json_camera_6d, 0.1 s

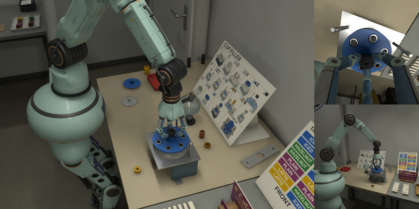R 49 98 1091, 2 78 62, 9 62 -78, 27, tips 0 -22 146, 20 9 146, -18 12 146. Base. Camera 1727, -2 -78 -62
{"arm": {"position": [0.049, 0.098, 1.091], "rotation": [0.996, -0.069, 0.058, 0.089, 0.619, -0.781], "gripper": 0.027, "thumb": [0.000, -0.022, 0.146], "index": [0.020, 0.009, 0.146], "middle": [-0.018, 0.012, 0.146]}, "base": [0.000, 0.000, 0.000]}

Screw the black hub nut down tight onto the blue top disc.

{"arm": {"position": [0.050, 0.097, 1.089], "rotation": [0.999, -0.031, 0.010, 0.027, 0.621, -0.783], "gripper": 0.012, "thumb": [0.000, 0.000, 0.135], "index": [-0.008, -0.003, 0.129], "middle": [0.007, -0.004, 0.129]}, "base": [0.000, 0.000, 0.000]}
